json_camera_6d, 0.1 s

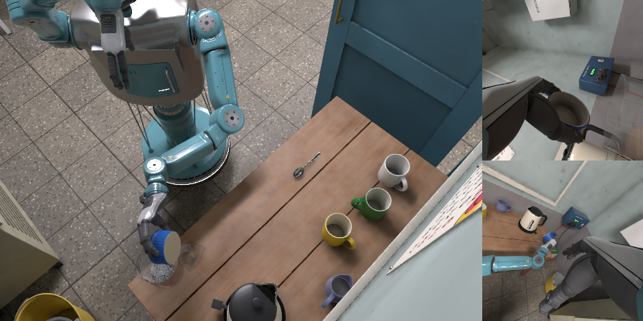R -276 -233 967, 5 46 89, -2 89 -46, 96, tips 15 -12 123, 21 106 124, 4 106 125. L -206 226 1048, 47 88 -5, 37 -14 92, 80, tips 16 0 125, 21 -95 125, 4 -95 125. Camera 2048, -5 -46 -89
{"right": {"position": [-0.276, -0.233, 0.967], "rotation": [0.999, -0.006, -0.050, -0.017, 0.890, -0.455], "gripper": 0.096, "thumb": [0.015, -0.012, 0.123], "index": [0.021, 0.106, 0.124], "middle": [0.004, 0.106, 0.125]}, "left": {"position": [-0.206, 0.226, 1.048], "rotation": [-0.804, 0.450, 0.389, 0.367, -0.139, 0.920], "gripper": 0.080, "thumb": [0.016, 0.000, 0.125], "index": [0.021, -0.095, 0.125], "middle": [0.004, -0.095, 0.125]}}

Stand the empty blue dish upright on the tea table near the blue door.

{"right": {"position": [-0.276, -0.233, 0.967], "rotation": [0.999, -0.005, -0.051, -0.018, 0.890, -0.455], "gripper": 0.096, "thumb": [0.015, -0.012, 0.123], "index": [0.021, 0.106, 0.124], "middle": [0.004, 0.106, 0.125]}, "left": {"position": [-0.178, 0.206, 1.051], "rotation": [-0.876, 0.399, 0.273, 0.233, -0.146, 0.961], "gripper": 0.065, "thumb": [0.017, -0.042, 0.120], "index": [0.021, -0.066, 0.125], "middle": [0.004, -0.081, 0.124]}}
